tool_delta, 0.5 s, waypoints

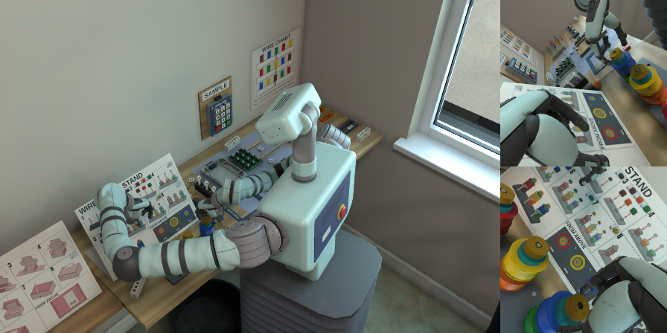R -147 1324 1191, 0 100 0, -87 -1 49, 28, tips 12 12 104, 12 67 105, 5 36 62. L -345 1265 1139, 0 100 0, -60 0 -80, 22, tips 13 -15 105, 13 -63 105, 5 -37 62. Base. Camera 1441, 0 67 74, 100 0 0

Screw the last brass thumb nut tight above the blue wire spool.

R473475500500500461501t500500500i500498500m500500500 L500499500t500500500i500500500m500500500 B500500500
